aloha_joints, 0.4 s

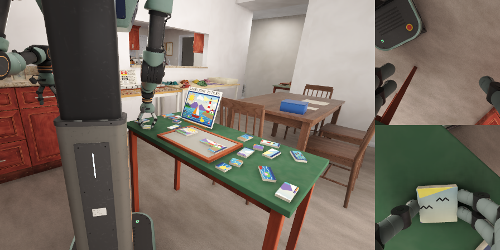R joints 1 -6 74 -6 -74 -70, 402 -194 16, 0 0 -100, 32 95 0, 44, tips 0 -30 145, 12 31 146, -12 31 146. L joints -23 14 125 13 -102 -110, 291 277 185, 0 0 -100, 47 88 0, 103, tips 0 61 145, 12 -59 147, -12 -59 147. Torso joints 873. Base. Camera -786 -153 422, 92 -23 -32, -23 -97 5
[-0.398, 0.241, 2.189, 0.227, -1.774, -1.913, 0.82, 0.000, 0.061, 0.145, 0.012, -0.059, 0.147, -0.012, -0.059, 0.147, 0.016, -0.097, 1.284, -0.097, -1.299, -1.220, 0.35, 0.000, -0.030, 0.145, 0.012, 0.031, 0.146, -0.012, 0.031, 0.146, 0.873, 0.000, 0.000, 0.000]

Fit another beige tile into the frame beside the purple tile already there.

[-0.400, 0.242, 2.191, 0.228, -1.773, -1.912, 0.82, 0.000, 0.061, 0.145, 0.012, -0.060, 0.147, -0.012, -0.060, 0.147, -0.016, -0.098, 1.382, -0.098, -1.367, -1.186, 0.23, 0.000, -0.021, 0.143, 0.012, 0.023, 0.145, -0.012, 0.023, 0.145, 0.873, 0.000, 0.000, 0.000]
